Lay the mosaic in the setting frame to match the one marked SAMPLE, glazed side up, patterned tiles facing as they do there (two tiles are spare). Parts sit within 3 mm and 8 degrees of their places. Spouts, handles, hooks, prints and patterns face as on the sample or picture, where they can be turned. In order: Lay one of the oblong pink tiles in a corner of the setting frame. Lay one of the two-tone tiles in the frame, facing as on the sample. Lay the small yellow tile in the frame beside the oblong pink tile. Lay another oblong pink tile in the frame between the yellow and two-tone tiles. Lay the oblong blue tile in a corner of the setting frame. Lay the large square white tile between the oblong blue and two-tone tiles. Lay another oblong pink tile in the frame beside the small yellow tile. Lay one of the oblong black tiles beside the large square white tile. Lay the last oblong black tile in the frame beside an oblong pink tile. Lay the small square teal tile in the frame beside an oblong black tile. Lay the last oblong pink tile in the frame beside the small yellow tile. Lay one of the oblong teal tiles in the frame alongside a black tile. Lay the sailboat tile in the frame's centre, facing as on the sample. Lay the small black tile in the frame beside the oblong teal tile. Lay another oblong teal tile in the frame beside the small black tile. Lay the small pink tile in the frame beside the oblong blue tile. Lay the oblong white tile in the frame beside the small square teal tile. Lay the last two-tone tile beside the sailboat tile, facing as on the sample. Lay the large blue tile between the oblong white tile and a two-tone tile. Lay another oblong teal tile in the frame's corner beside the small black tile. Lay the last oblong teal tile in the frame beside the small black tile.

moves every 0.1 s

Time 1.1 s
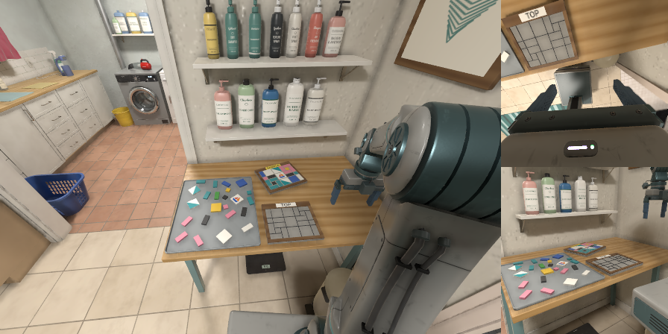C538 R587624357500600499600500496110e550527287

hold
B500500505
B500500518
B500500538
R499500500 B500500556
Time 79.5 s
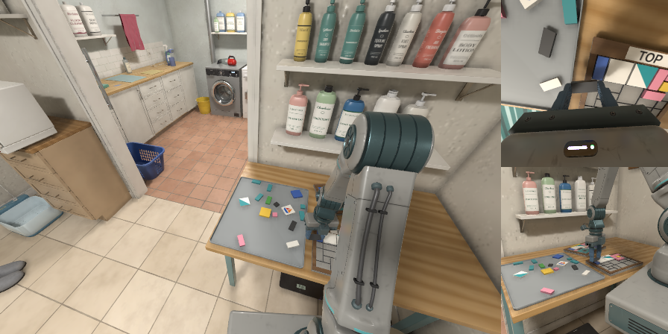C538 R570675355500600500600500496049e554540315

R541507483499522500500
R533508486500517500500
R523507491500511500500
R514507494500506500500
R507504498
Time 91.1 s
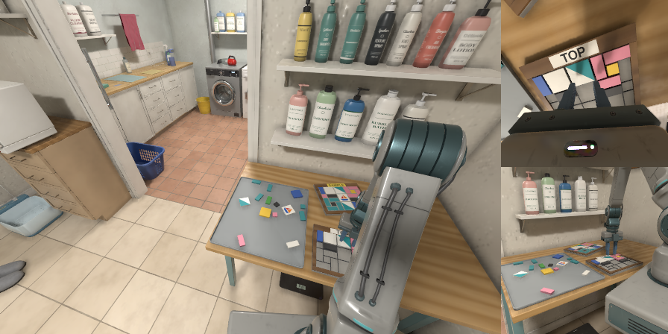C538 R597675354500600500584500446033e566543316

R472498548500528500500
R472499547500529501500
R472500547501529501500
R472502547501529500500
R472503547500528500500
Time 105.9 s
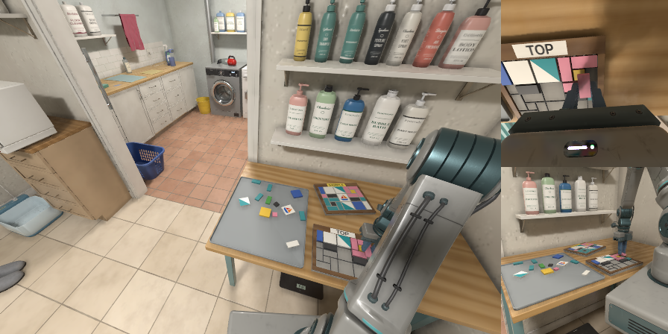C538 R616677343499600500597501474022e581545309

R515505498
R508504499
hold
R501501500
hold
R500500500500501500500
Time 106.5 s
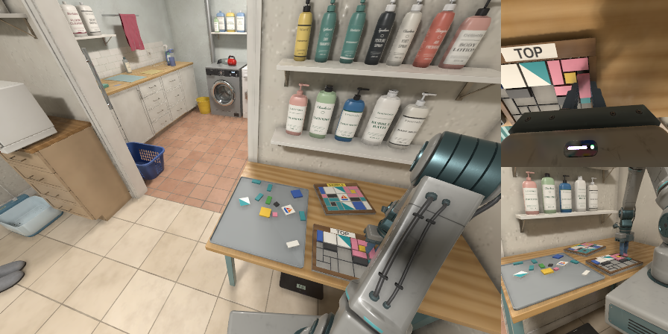C538 R619679343500600500596500474022e583547310

hold
hold
hold
R500503500
R499505500
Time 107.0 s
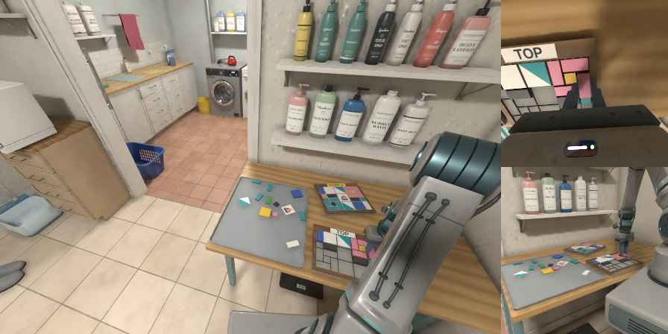C538 R619679343500600500596500473022e583547310

R499507501
R500506501
R500504500
hold
hold
R500500500
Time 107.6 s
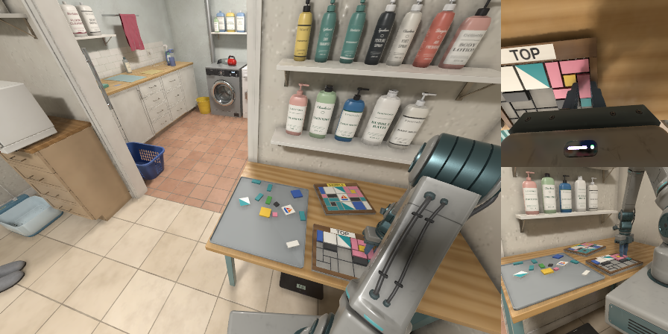C538 R619682343500600500596500473022e584548311

hold
hold
R500500500500500500506
hold
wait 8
R500494500
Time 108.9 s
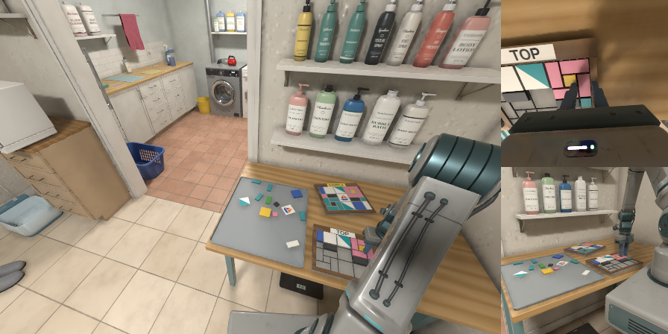C538 R619682343500600500596500473028e584548311

R498489502500500500531
R490487510
R479489520501501500500
R469492531502501500500
R462494536502501500500
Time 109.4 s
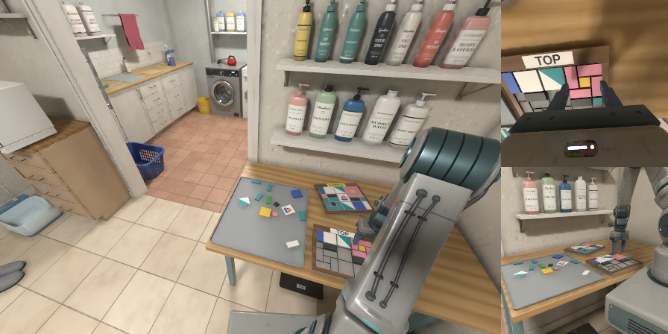C538 R612676350500600501596500472059e578545312

R460495540502501499500
R459496540502501499500
R459497540503501499500
R460498539503501500500e472503518
R460498540503501500500e472505518
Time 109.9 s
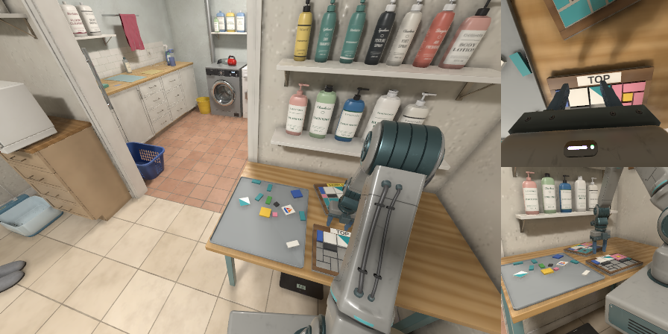C538 R591675370502600505595500470059e564546321

R459499540503500499500e473507517
R459499540503501499500
R459499540503501499500
R460500540
R460500540503501499500
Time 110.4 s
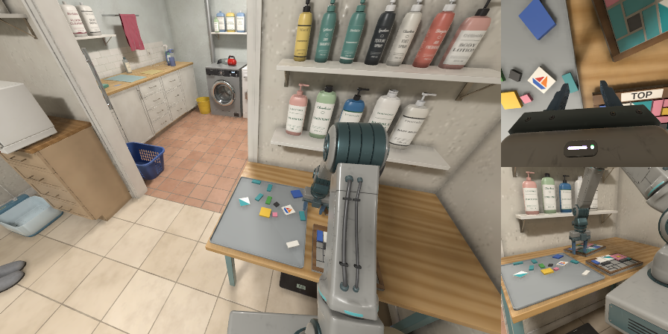C538 R571674391503599509595500469059e550550329

R460500539
R459500539503501500500
R460501540503501500500
R460501540503501499500
R459501540503501499500
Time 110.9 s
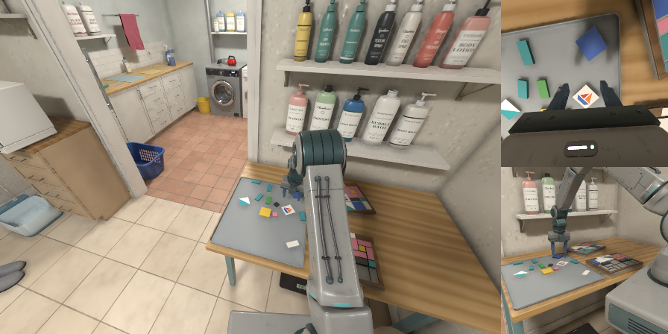C538 R550675411505599514594500467059e537559337

R459502540503500499500
R460502539503500499500
R460502539503501499500
R459503539503501499500
R460504539503501499500
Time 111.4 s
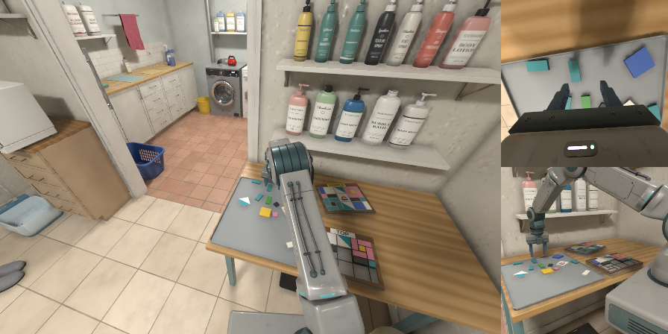C538 R530676431507598518594500466059e524573345

R463505538503501499500
R466506535503501500500
R471507529503500500500
R478506522
R485505514
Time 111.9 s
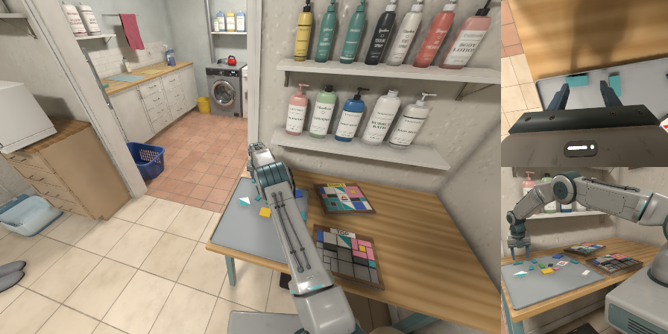C538 R513679447508597522594500465059e518593351

R492504509501500500500
R496502504
R499501502
hold
hold
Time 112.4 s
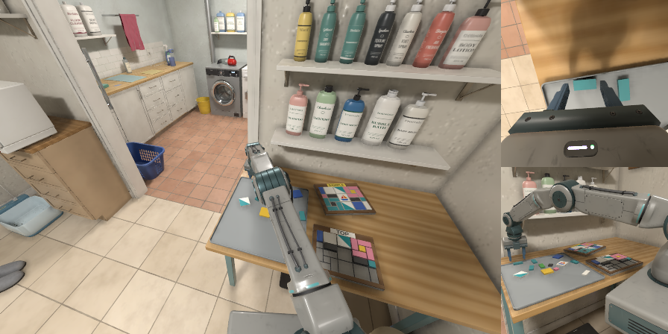C538 R511680450508597522593500464059e517598352

hold
R500505500
R501510500500499500500
R501513500
R501511501
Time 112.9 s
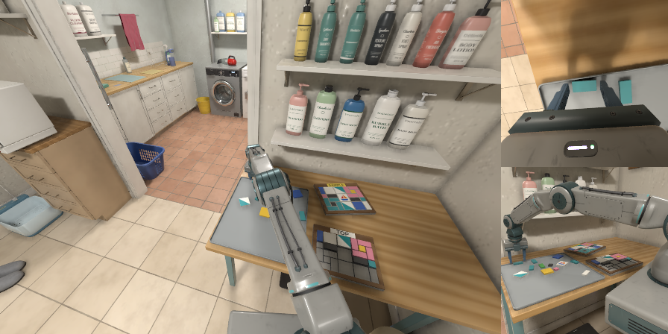C538 R511684449508597522594500465059e518600353

R500508501
hold
hold
R500500499500500500487
hold
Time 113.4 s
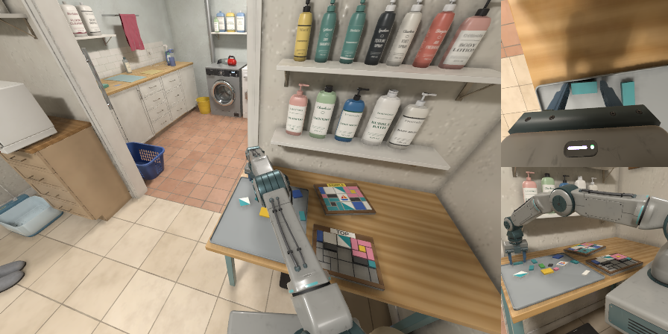C538 R511686450508597523594500465054e518602353

hold
R500500500
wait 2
R500492500
R501485498
R507481490
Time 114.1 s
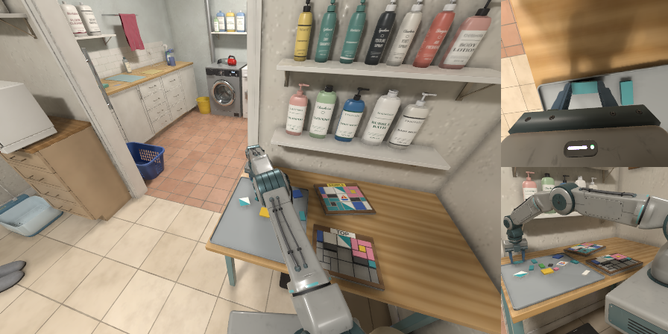C538 R511683449508597523594500465049e518599353

R515484479
R523486466500499500500
R527489458
R529491454
R530495453
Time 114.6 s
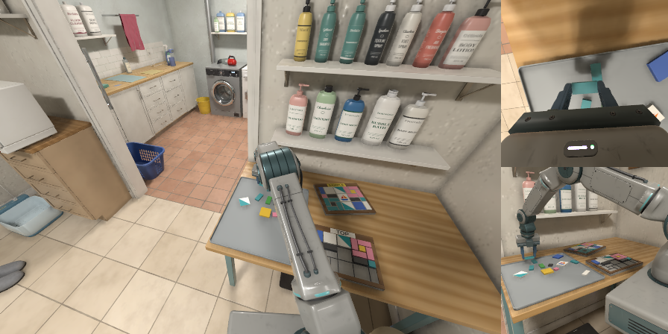C538 R522676433508597524594501467049e520574344

R531496453499499499500
R531497454
R531497454499499500500
R531498454
R531498454500499500500
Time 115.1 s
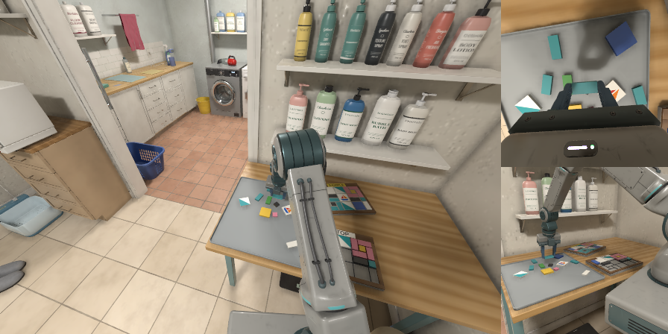C538 R538675409508597523595500468049e528556333

R530499454
R530499454
R531499454499499500500
R531500454
R531500454
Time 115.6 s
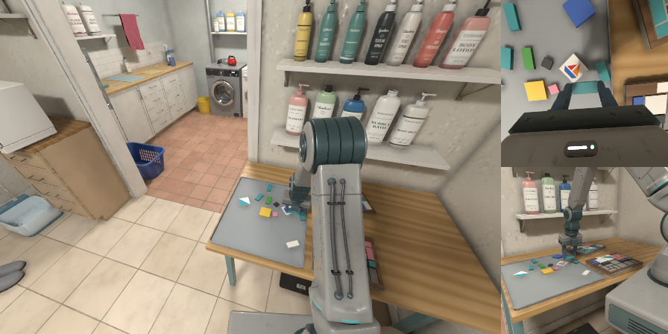C538 R553674386507597523595500470049e540545323

R530501454500499500500
R530502454
R531503454
R531503454499499500500
R530504455
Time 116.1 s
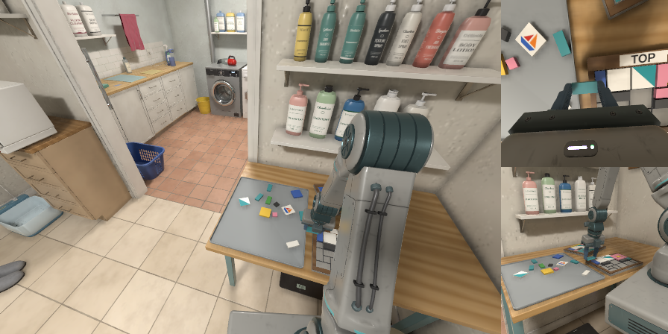C538 R569675363507597524596501471049e554538313

R528505457
R524506464500499499500
R519506471
R513506480
R508506487
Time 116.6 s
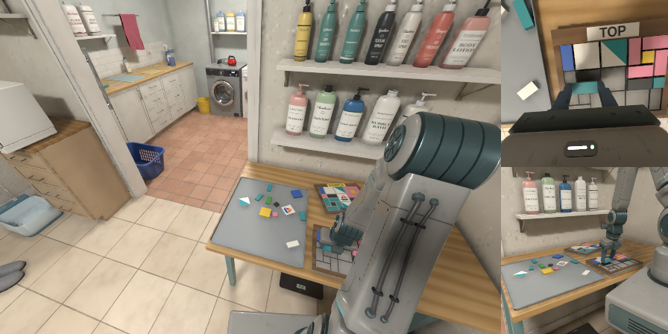C538 R580678346507597524596500473049e567537306

R504504493
R502502497
R501501499
hold
hold
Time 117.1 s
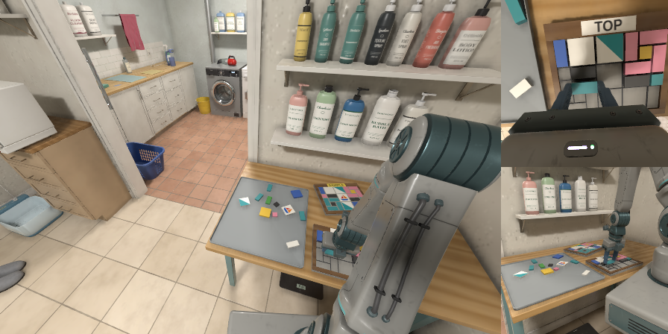C538 R581679344507597523596500473049e568538306

hold
hold
R500503501
R500506501
R500508501
R500508500
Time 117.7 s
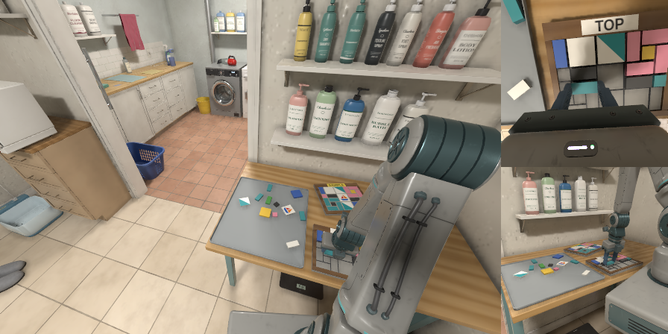C538 R581681344507597523596500473049e569539308

R500505500
R500502500
hold
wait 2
R500500500500500500510
R500500500500500500506
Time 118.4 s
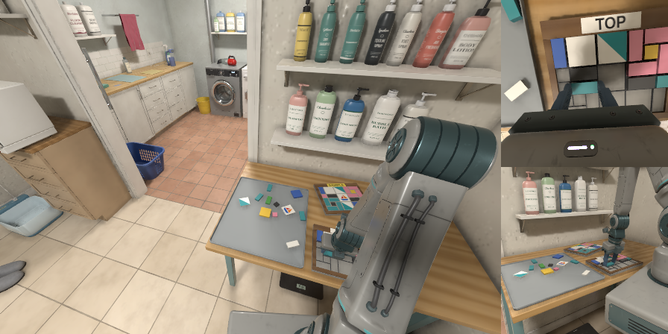C538 R581682344507597524596500473051e570540310

hold
hold
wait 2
R500493500
R499486502500501500507
R494483510499504501500
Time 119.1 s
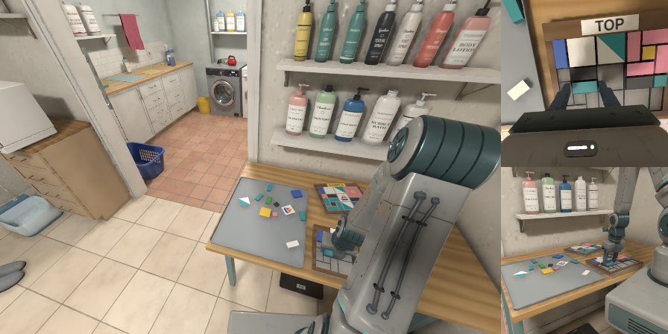C538 R581680344507597524596500472057e568538307

R487485521498507501500
R480489533497512501500
R475492540496516502500
R473495544495519503500
R473497545495520503500
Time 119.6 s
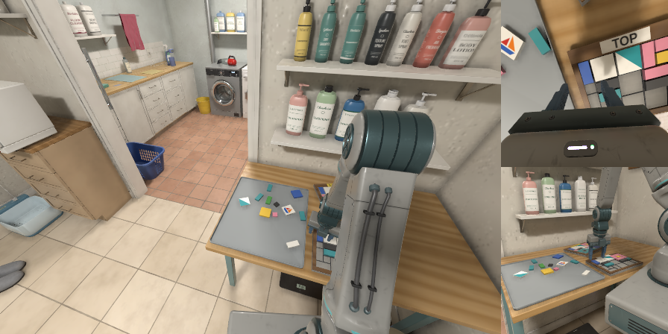C538 R571675360509598516587500451062e550538314

R473498545496521503500
R473500544496521504500
R474502544496521504500
R474503543496521504500
R474505542497521505500
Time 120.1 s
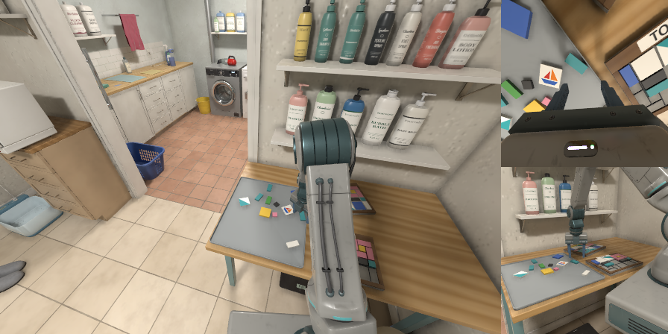C538 R558675383507600505563500423062e534548327

R477506538497520505500
R483508531498517505500
R486509524499514504500
R491508515500509502500
R495506508500505501500
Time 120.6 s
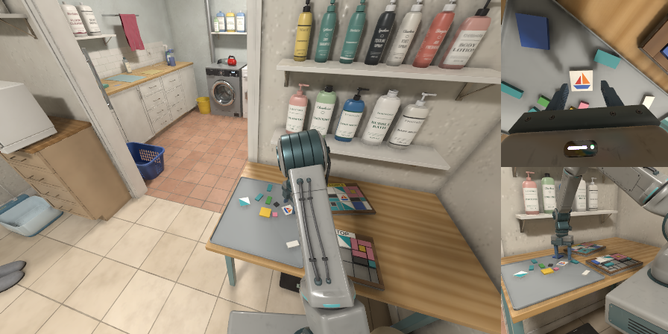C538 R549679397501600500540500408062e529559336

R498504503
hold
hold
hold
hold
R501505500500501500500
